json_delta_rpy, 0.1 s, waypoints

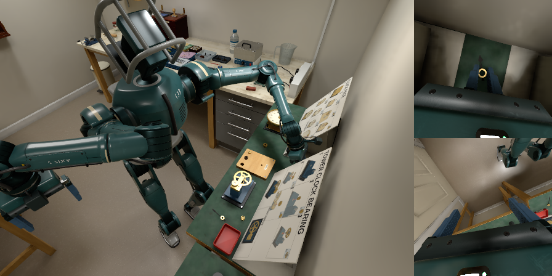R 212 -438 1151, 0 0 -100, 0 100 0, 110. L 555 378 894, 47 13 -88, 26 -97 -1, 18. Base. Camera 694 -318 1671, -53 47 -71, 69 72 -3

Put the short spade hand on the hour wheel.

{"right": {"position": {"x": -0.2, "y": 0.0, "z": 0.0}}, "left": {"position": {"x": -17.1, "y": -4.6, "z": 34.0}, "rotation": {"roll": -0.4, "pitch": 0.3, "yaw": 0.5}, "grip": 0.00}, "base": {"forward": -0.7, "left": 0.5, "turn_left": 0.0}}
